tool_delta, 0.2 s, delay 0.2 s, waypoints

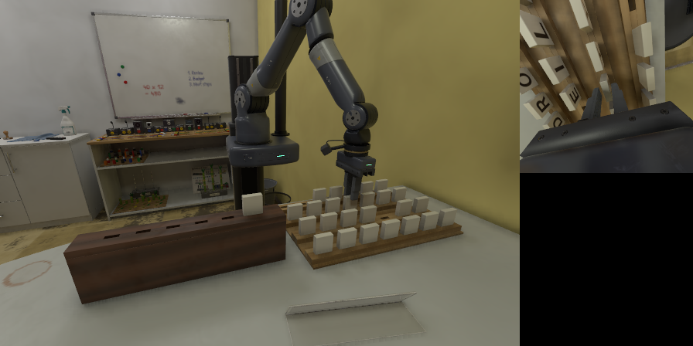R 262 288 629, 0 100 1, -27 -1 96, 21. Base. Camera 359, -1 32 95, 100 3 0

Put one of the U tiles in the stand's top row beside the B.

R500499521500500501500 B500501500
